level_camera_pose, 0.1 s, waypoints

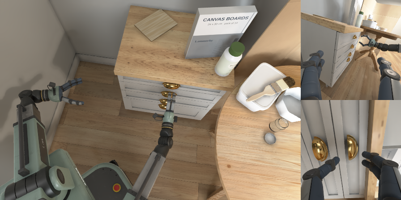R 146 985 432, 15 0 99, 0 -100 0, 54, tips 0 -36 145, 12 35 146, -12 35 146. L -332 940 442, 96 15 22, 24 -20 -95, 126, tips 0 75 145, 12 -74 147, -12 -74 147. Camera 1006, 3 92 39, 100 -4 0
R537746358515500599500400500054t500500500i500500500m500500500 L417735360596515522524480405126t500500500i500500500m500500500

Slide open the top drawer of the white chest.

R537746359515500599501400500054
